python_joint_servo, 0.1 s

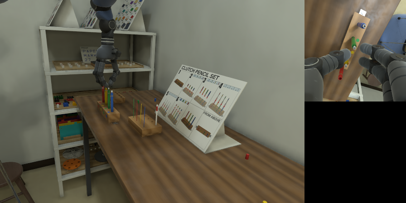R joints 119 16 -116 115 -65 21 -2, 626 21 177, -5 -4 -100, -99 -16 5, 16, tips 0 -20 176, 15 18 178, -15 18 178. Torso joints 628. Base. Camera 178 -846 412, 62 72 -32, 77 -64 5
arm.servo_j([2.075, 0.274, -2.017, 2.014, -1.136, 0.360, -0.041])
arm.gripper.move(0.016)
arm.move_thumb(0.000, -0.020, 0.176)
arm.move_index(0.015, 0.018, 0.178)
arm.move_middle(-0.015, 0.018, 0.178)
torso.move(0.628)
base.move(0.000, 0.000, 0.000)

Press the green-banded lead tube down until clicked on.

arm.servo_j([2.074, 0.268, -2.016, 2.002, -1.137, 0.364, -0.046])
arm.move_thumb(0.000, -0.020, 0.177)
arm.move_middle(-0.015, 0.019, 0.178)
